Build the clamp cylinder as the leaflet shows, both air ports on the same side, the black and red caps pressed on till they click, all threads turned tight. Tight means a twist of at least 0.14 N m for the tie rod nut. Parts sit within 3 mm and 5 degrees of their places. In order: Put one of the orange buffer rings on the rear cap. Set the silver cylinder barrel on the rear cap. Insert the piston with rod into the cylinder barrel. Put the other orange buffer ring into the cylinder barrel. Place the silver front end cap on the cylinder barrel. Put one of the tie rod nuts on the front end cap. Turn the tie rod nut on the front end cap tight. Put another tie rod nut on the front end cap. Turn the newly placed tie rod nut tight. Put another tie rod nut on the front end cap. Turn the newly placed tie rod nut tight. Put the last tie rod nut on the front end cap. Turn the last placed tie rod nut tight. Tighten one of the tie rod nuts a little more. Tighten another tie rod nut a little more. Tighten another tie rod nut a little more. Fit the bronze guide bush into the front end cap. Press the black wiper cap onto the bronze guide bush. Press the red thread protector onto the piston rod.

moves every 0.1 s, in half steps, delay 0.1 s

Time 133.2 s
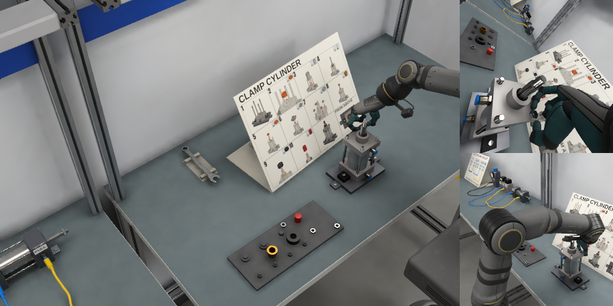C546 R582768531500600500401500510003t506527590i524549591m505538560e654701471

hold
hold
Rt504503499i497496498
Rt505503498
Rt506503498i496496498
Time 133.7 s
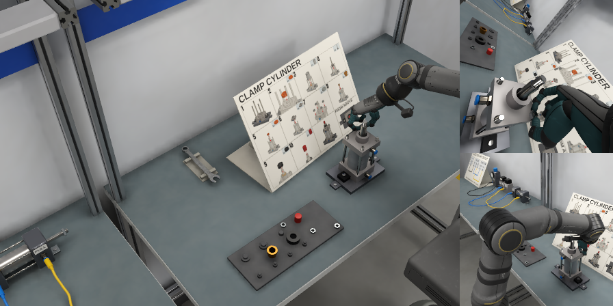C546 R582768531500600500401500510000t509530590i521547592m505538560e654701471

Rt506503498
Rt506504498i497496498
hold
Rt502500500i498500500
Rt502498500i499503500
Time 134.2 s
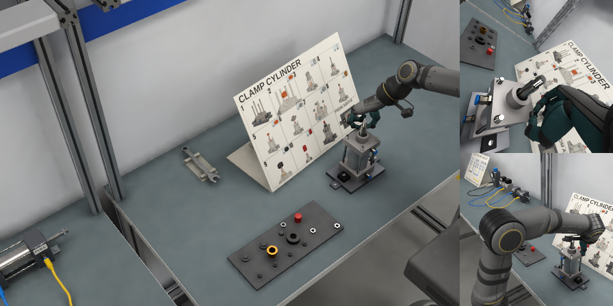C546 R582768531500600500401500510003t515527591i516548592m505538560e654701471

Rt502497499i499505499
Rt500498499i500504499
Rt496499500i504502500
Rt491500500i507499500
Rt490501500i509497500
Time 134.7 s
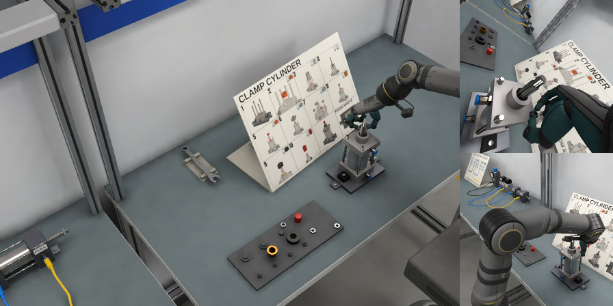C546 R582768531500600500401500510008t514525590i517553592m505538560e654701471

Rt493503500i506496500
Rt498504499i501495499
Rt503507499i497493498
Rt505507499i496493498
hold
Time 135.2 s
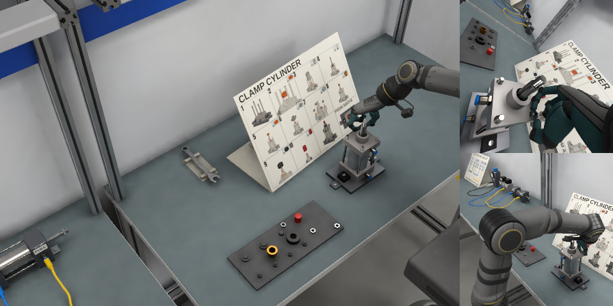C546 R582768531500600500401500510000t507530590i523547591m505538560e654701471

Rt505503499i497496498
Ri496496498
Rt506503498
Ri496496497
Rt506504498i497496497
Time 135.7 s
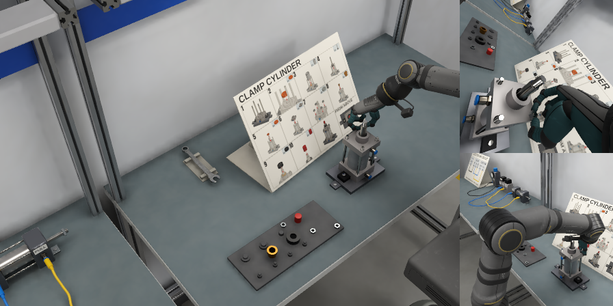C546 R582768531500600500401500510001t510529590i520548592m505538560e654701471

Ri497496497
Rt505504498
Rt504505498
Rt502498500i499501500
Rt502497500i499504500
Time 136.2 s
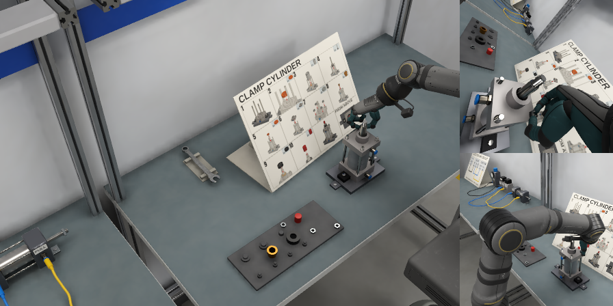C546 R582768531500600500401500510003t515528590i516549592m505538560e654701471

R500500500t501497500i499505500
Rt498498500i502503500
Rt493499500i506500500
Rt490501500i509498500
Rt491502500i508497500
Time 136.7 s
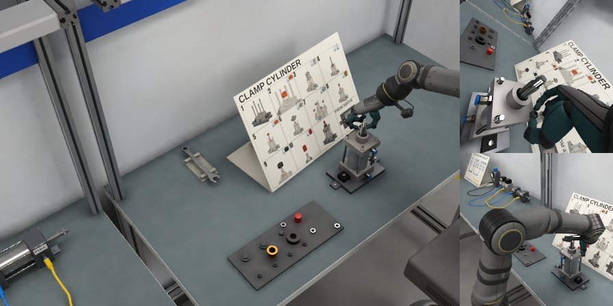C546 R582768531500600500401500510008t512525591i519553592m505538560e654701471

Rt496504499i503495499
Rt501506499i498494498
Rt505508499i496492498
Rt505505499i496494498
hold
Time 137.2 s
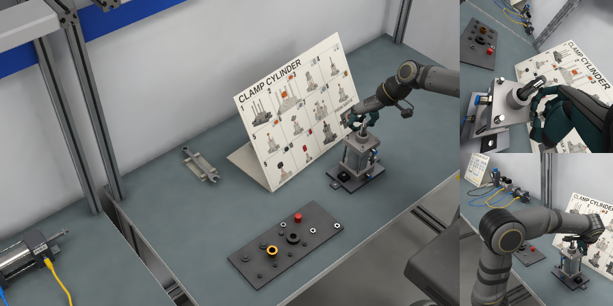C546 R582768531500600500401500510000t507530590i523547592m505538560e654701471

Rt505503499
Ri497496498
Rt505503498i496496497
Rt506503498
Rt506503498i496496498
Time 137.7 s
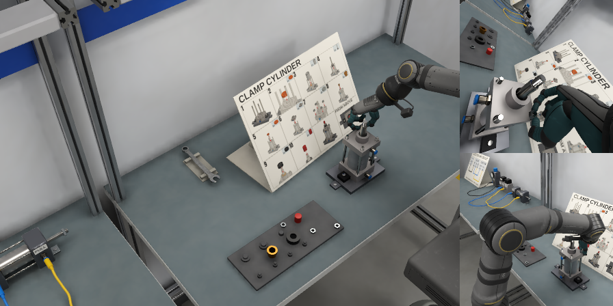C546 R582768531500600500401500510001t510529590i519548592m505538560e654701471

Rt506504498
hold
Rt503499500i499501500
Rt503497500i500504500
Rt503496500i500505500
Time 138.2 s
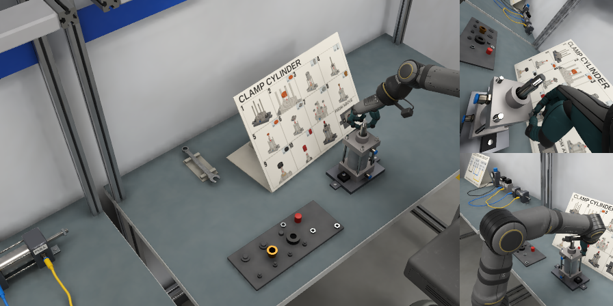C546 R582769531500600500401500510003t514528591i515549592m505538560e654701471

Rt501497499i501504499
Rt495499499i504501499
Rt491501500i508498500
Rt490502500i509497500
Rt494503500i505496500
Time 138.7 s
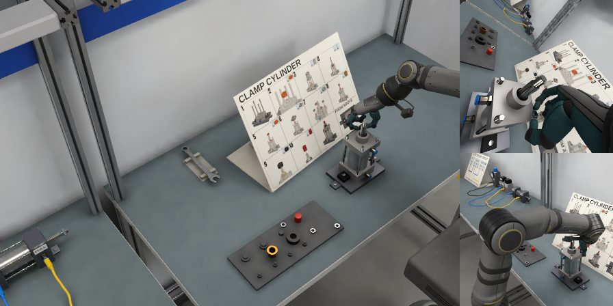C546 R582768531500600500401500510007t510525590i521552592m505538560e654701471

Rt499505499i500495499
Rt503507499i496493498
Rt505507499i496493498
Rt505504500
Ri497496498
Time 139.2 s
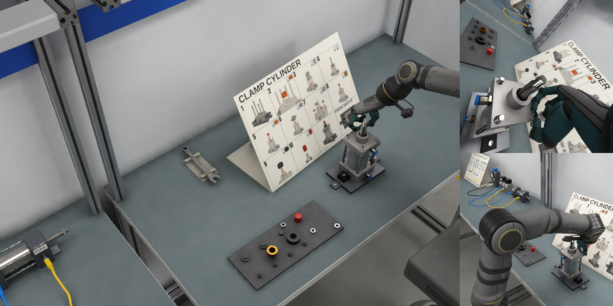C546 R582768531500600500401500510000t508530590i522547591m505538560e654701471

Rt505503499
Rt505503498i496496498
Rt506503498i496496498
hold
Rt506504498i497496498
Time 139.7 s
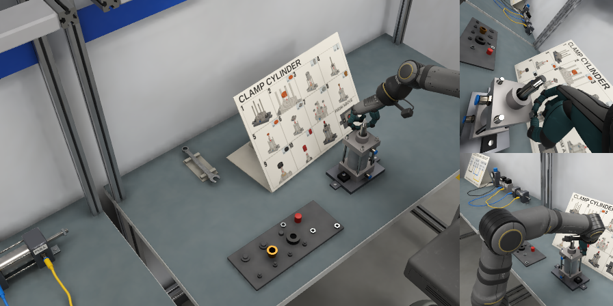C546 R582768531500600500401500510002t511528591i518548592m505538560e654701471

hold
hold
Rt502498499i499502499
Rt502497499i499505499
Rt500497499
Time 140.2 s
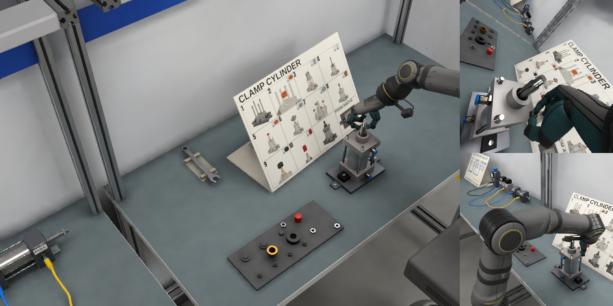C546 R582768531500600500401500510004t515526590i515550592m505538560e654701471

Rt497498500i503503500
Rt492500500i507500500
Rt490501500i509497500
Rt492503500i507496500
Rt497504500i502495500
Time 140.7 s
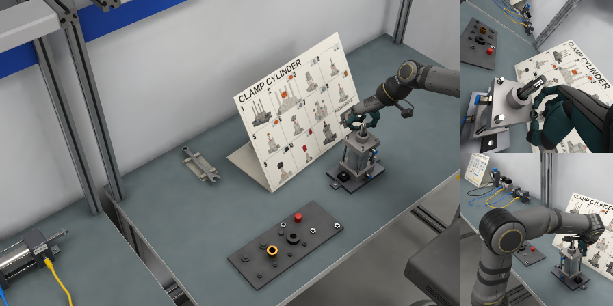C546 R582768531500600500401500510007t508525590i523552591m505538560e654701471

Rt502506500i498494499
Rt505507499i496493498
Rt505505499i496494498
hold
Rt504503499i496496498
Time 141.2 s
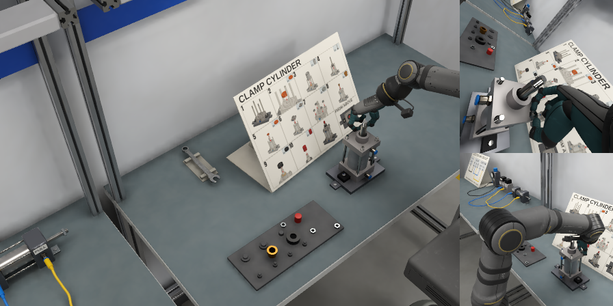C546 R582768531500600500401500510000t508530590i522547592m505538560e654701471

Rt505503498
Rt505503498i496496497
Rt506503498
Ri497496498
Rt505505498
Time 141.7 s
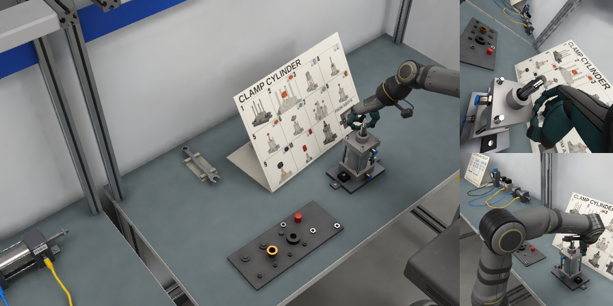C546 R582769531500600500401500510002t512528591i518548592m505538560e654701471

Rt504505498
Rt502499500i499501500
Rt502497499i499504499
Ri499505499
Rt499498499i501503499
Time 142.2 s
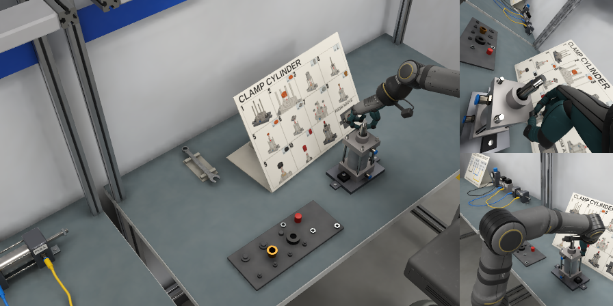C546 R582768531500600500401500510006t516526590i515551592m505538560e654701471

Rt494499500i505501500
Rt490501500i508498500
Rt490502500i508497500
Rt495503500i505496500
Rt501505500i500494499
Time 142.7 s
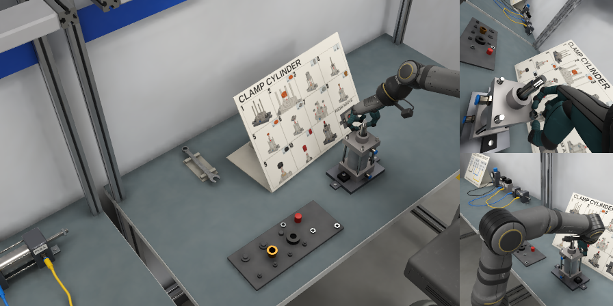C546 R582768531500600500401500510006t506526590i523551592m505538560e654701471

Rt504507499i496493498
Rt505506499i495493498
Rt504504499i496495498
Rt505504499
Rt505503498i497496497
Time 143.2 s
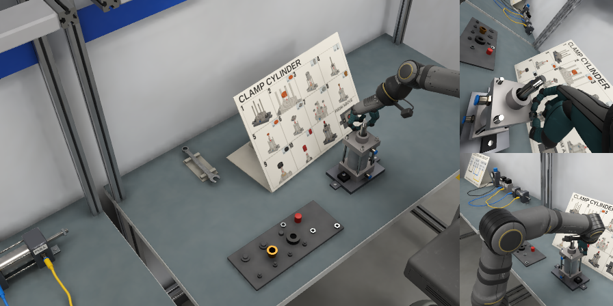C546 R582768531500600500401500510000t508530590i521548592m505538560e654701471

Rt506503498
Ri497496497
Rt507504498i497495497
hold
Rt506505498i498495498
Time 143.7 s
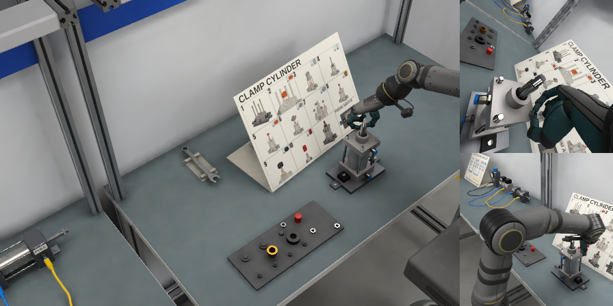C546 R582768531500600500401500510002t512528590i517549592m505538560e654701471

Rt504499500i499500500
R500500497t503498500i499502500
Rt502497500i499505500
Ri500504499
Rt497499499i504502499
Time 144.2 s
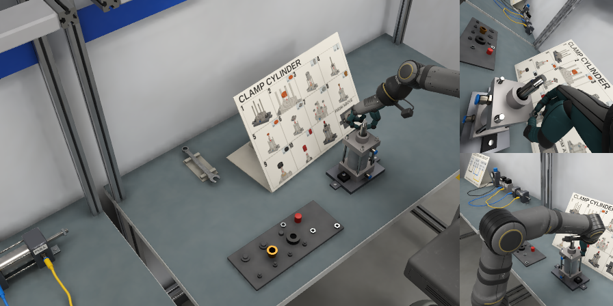C546 R582769531500600500401500510007t515525591i515552592m505538560e654701471

Rt492500500i507499500
Rt490501500i509497500
Rt493503500i506496500
Rt498505499i502495499
Rt503507499i497493499
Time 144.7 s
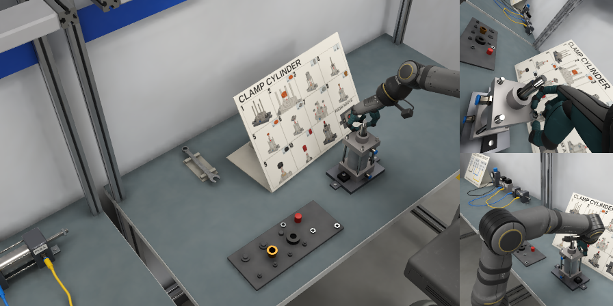C546 R582769530500600500401500510005t506526590i524550591m505538560e654701471

Rt505507498i496493498
Rt504504499
Rt504503499i497496498
Rt504503499i496496498
Rt505503499
Rt505503498i496496498
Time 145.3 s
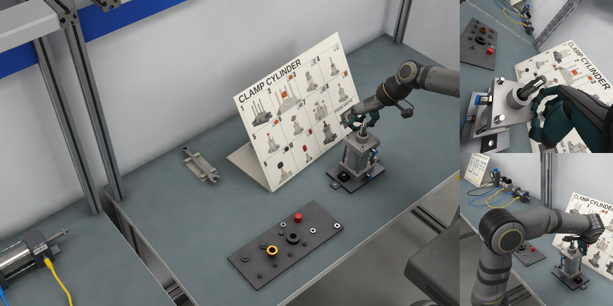C546 R582769530500600500401500510001t509529590i521547592m505538560e654701471

Rt506503498
Rt506504498i497496498
Rt506505498
hold
Rt502499500i499502500
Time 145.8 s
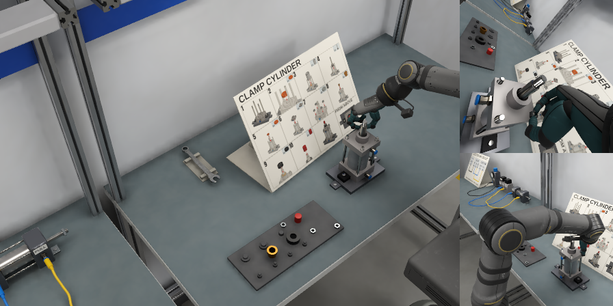C546 R582769531500600500401500510003t515527591i516548592m505538560e654701471

Rt502497499i499505499
Rt501497499
Rt498498500i502503500
Rt493500500i506500500
Rt490501500i509498500
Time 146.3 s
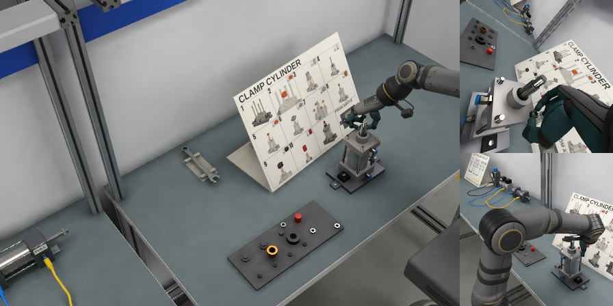C546 R582769531500600500401500510008t515525590i516553592m505538560e654701471

Rt491502500i508497500
Rt496503500i503495500
Rt501506500i498494499
Rt504507499i495492498
Rt505506499
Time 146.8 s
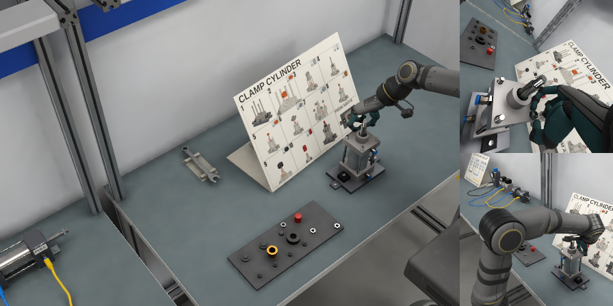C546 R582769530500600500401500510001t507529590i523548591m505538560e654701471

hold
hold
Rt504503498
Rt504503498i497496497
Rt505503498
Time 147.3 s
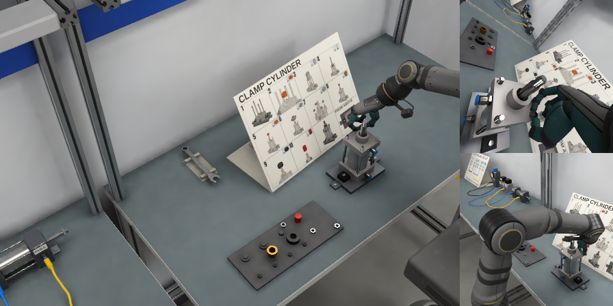C546 R582769531500600500401500510000t509530591i522547592m505538560e654701471

Ri497496497
Rt504504498
Rt504504498i498496498
Rt501499500i499501500
Rt500498500i500503500
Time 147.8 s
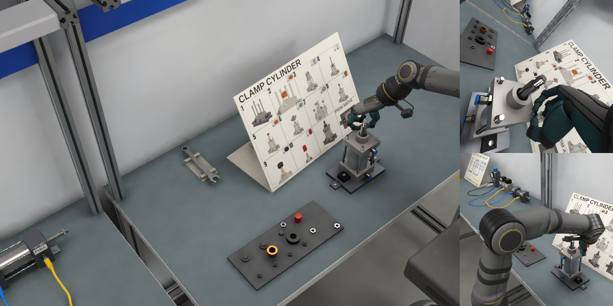C546 R582769531500600500401500510002t512528591i518548592m505538560e654701471

Rt499497499i501504499
Rt498498499i502503499
Rt496499500i503501500
Rt495500500i505499500
Rt495501500i505498500
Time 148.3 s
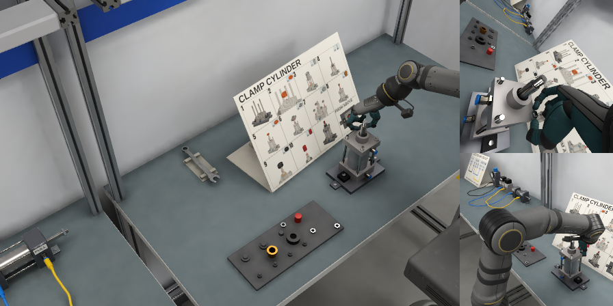C546 R582769531500600500401500510007t509525590i521552592m505538560e654701471

Rt497502500i502497500
Rt501504500i499495500
Rt504507499i496493498
Rt505507499i496493498
Rt504504499
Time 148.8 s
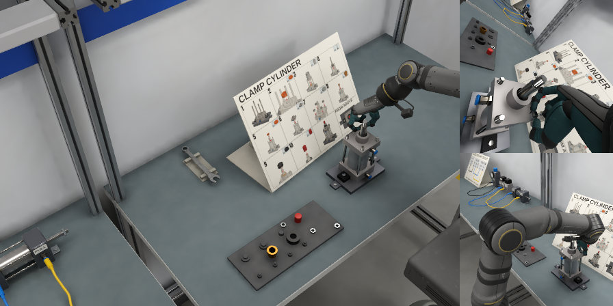C546 R582769531500600500401500510000t508530590i523547591m505538560e654701471

hold
Ri497496498
hold
Rt503504499
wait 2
Rt504504498
hold
Rt499498500i501501500
Rt497497500i502504500
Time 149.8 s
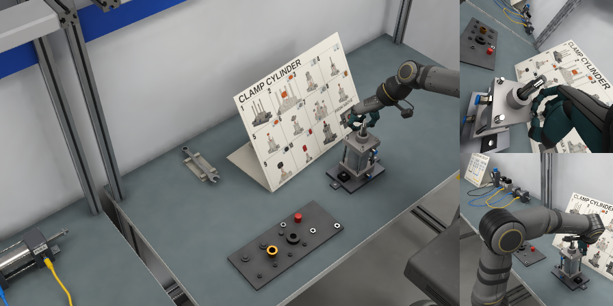C546 R582769531500600500401500510001t509529591i521547592m505538560e654701471

Rt497497500
Ri502502499
Rt498499500i502500500
Rt498500500
Rt499501500i501499500
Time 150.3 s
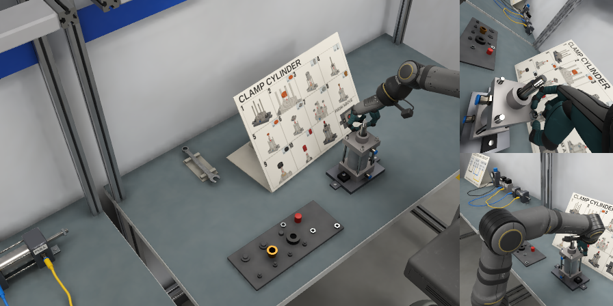C546 R582769531500600500401500510005t506526591i524550592m505538560e654701471

Rt501503499i499497499
Rt504505499i497494498
Rt505507498i496493498
Rt505505499i496495498
hold
Ri497496498
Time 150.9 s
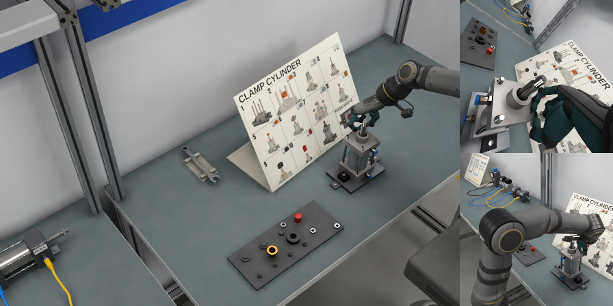C546 R582769531500600500401500510000t508530590i522547592m505538560e654701471

hold
hold
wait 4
Rt502504498
Rt500501499i501499499
Rt497497500i503502500
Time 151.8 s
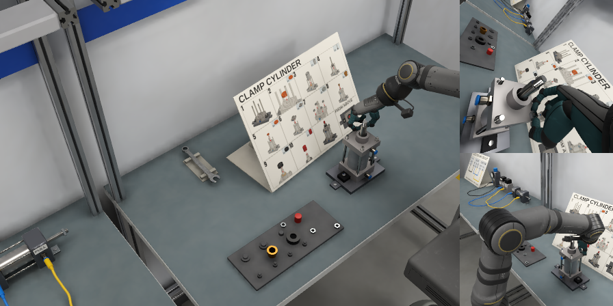C546 R582768530500600500401500510000t508529591i521547592m505538560e654701471

Ri503503500
Rt500497500i500504500
Rt505497500i496504500
Rt508497500i493503500
Rt508498500i493502500
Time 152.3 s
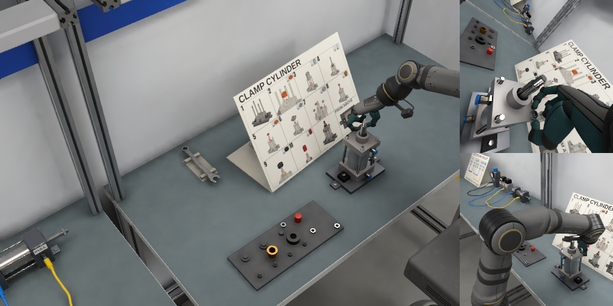C546 R582769531500600500401500510006t509526590i521552592m505538560e654701471

Rt499500500i500501500
Rt501499500i498502500m500499502
Ri498502500
Rt502503500i497497500
Rt502505500i499495500
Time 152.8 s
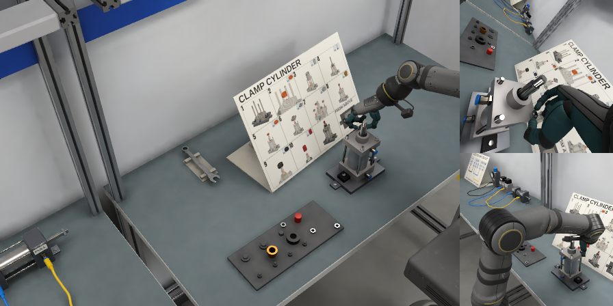C546 R582769531500600500401500510009t514524590i516555592m505537562e654701471

Rt501504500i500495500
Rt500498500i500494500
Rt500499499i500498499
Rt501502498i501497497m500500498
Rt501504498m500500497
R501500501i500498499
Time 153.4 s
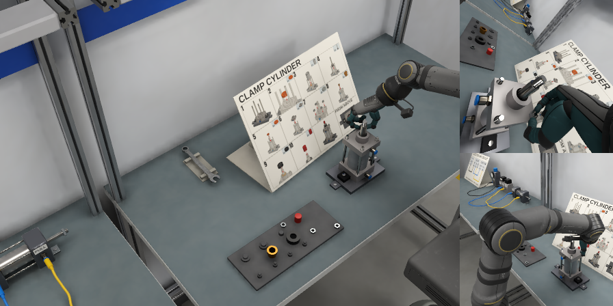C546 R582769531500600500401500510005t514526590i515550592m505537562e654701471

Rt500502500m500500497
hold
Rm500500498
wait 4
Rt501503499i501497499
hold
hold
Rm500500499
hold
Ri500496499
hold
hold
Rt500502499i500499499m500500501
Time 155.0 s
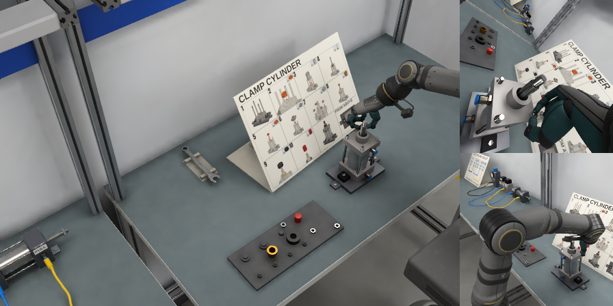C546 R582769531500600500401500510003t514527590i515549592m505537556e654701471

Rt500498500i500505500m500500502
Rt499497500i501505500m500500503
Rt496498500i505503500m500500503
Rt493500500i508500500
Rt491502500i509497500m500500502
Rt493503500i505496500
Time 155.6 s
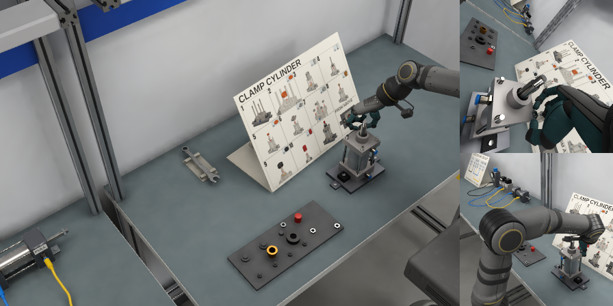C546 R582769531500600500401500510007t509525590i521553592m505536560e654701471

Rt498504500i501495500
Rt502506499i497493499m500500501
Rt505507499i496493498
Rt505505499
Ri497496498
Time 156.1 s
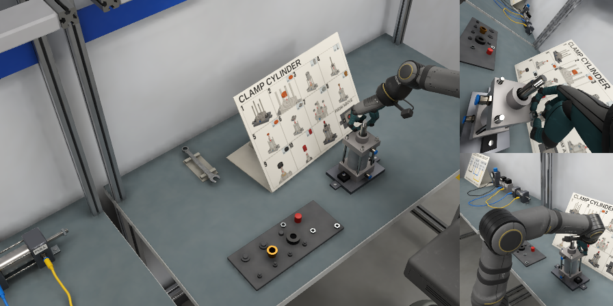C546 R582769531500600500401500510000t507531590i523547592m505536561e654701471

Rt505502499i497497498m500501501
Ri496497498
Rt506502498i496497498
Rt506503498i496497498
Rt506503498i497497498
Rt506504498
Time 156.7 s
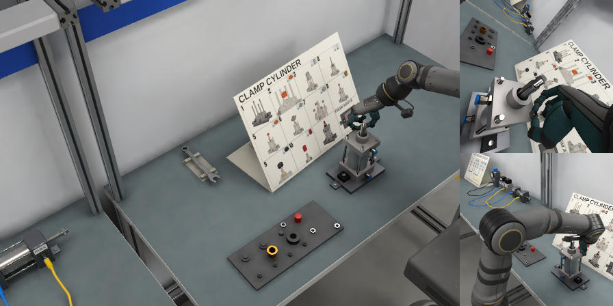C546 R582769531500600500401500510001t511528590i518548592m505537562e654701471

Ri499496498
Rt503498500i499502500
Rt502497500i499505500
Rt501497500i499505500
Rt497498500i502504500
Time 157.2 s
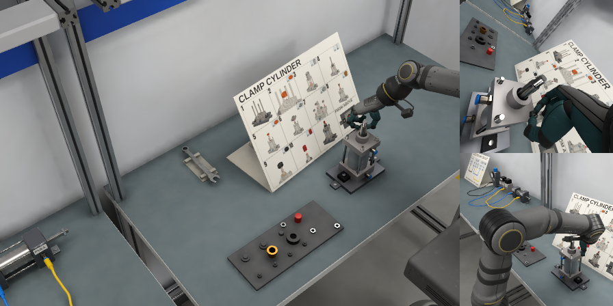C546 R582769531500600500401500510005t515526590i515550592m505537562e654701471

Rt493499500i506501500
Rt490501500i509498500
Rt491502500i508497500
Rt495504500i503495500
Rt500506499i499494499
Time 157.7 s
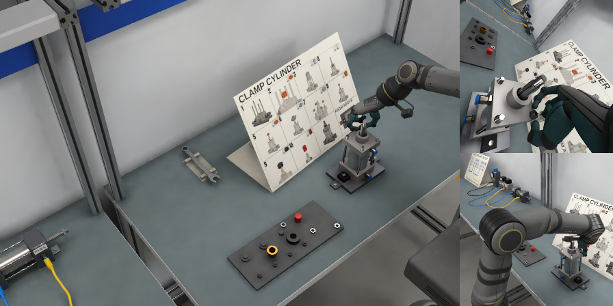C546 R582769531500600500401500510007t507525590i523552592m505537562e654701471

Rt504507498i496492498
Rt505506499
Rt505503499
Ri497497498
Rt505502499i496497498
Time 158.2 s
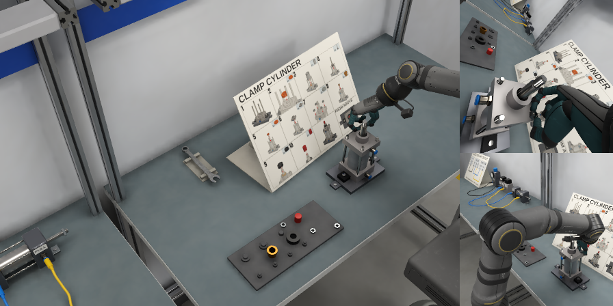C546 R582769531500600500401500510000t507531590i523547592m505537562e654701471

Rt505502499
Rt506502499i496497498
Rt506503498
Rt506503498i497496498
Rt505504498
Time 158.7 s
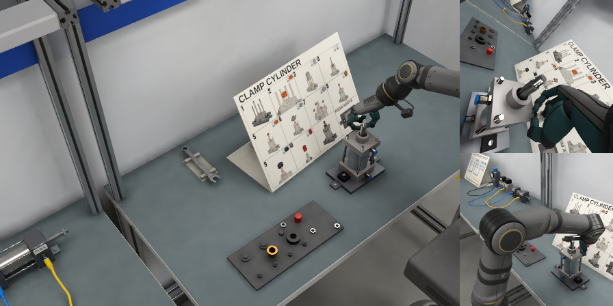C546 R582769531500600500401500510002t512528590i518549592m505537562e654701471

Rt503499500i498501500
Rt502498500i499504500
Rt502496500i499506500
Rt499497500i501504500
Rt495499500i505502500
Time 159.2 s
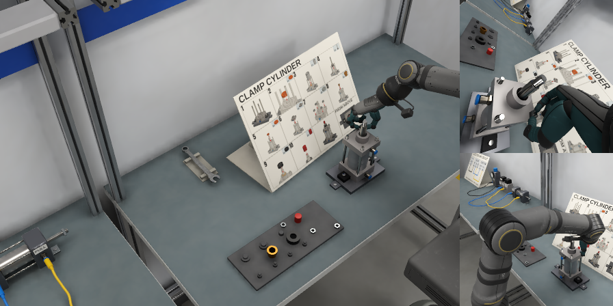C546 R582769531500600500401500510006t516526590i515552592m505537562e654701471

Rt490501500i508499500
Rt490502500i509497500
Rt493503500i505496500
Rt499505499i501494499
Rt503507499i497493499
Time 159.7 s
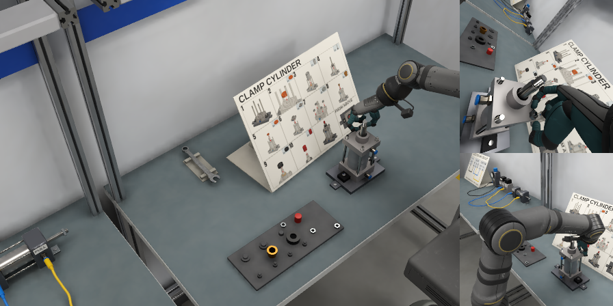C546 R582769531500600500401500510005t505526590i524551592m505537562e654701471

Rt505507499i496493498
Rt505504499
hold
Rt505502499i496497498
Rt505502499
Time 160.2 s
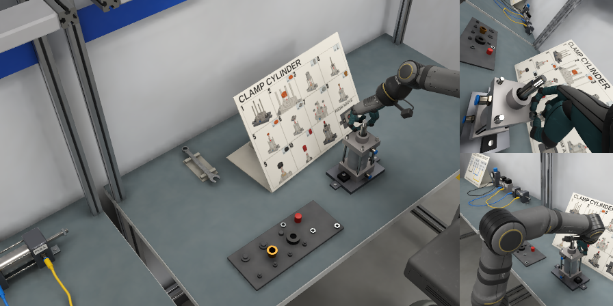C546 R582769531500600500401500510000t507531590i523547592m505537562e654701471

Rt506502499i495497498
Rt507502498
Ri497496497
Rt507503498i498496498
hold
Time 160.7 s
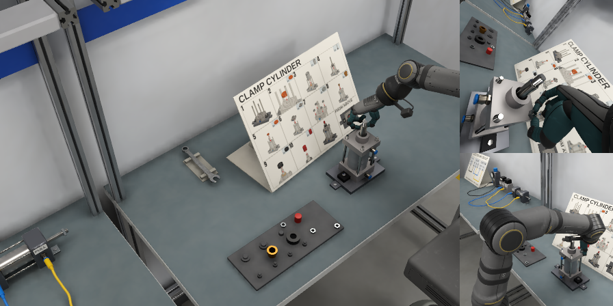C546 R582769531500600500401500510001t511528590i517548592m505537562e654701471

Rt503498500i498503500
R500500497t503496500i499506500
Rt501496500
Rt497498500i503503500
Rt492500500i507500500
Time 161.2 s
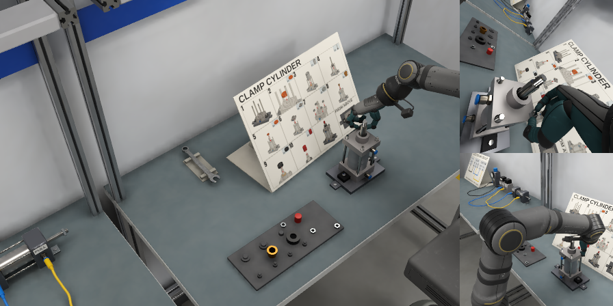C546 R582769531500600500401500510007t515525590i515553592m505537562e654701471

Rt490502500i510497500
Rt492503500i507496500
Rt497504500i503495500
Rt502506499i498494499
Rt505507498i496493498
